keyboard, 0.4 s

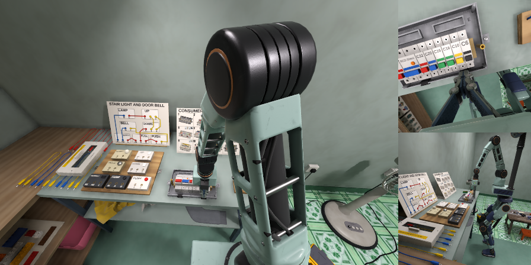R 23 646 299, 0 100 -4, 100 0 -6, 0. Base. Camera 696, 0 65 76, 100 0 0

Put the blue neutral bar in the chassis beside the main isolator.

> f9
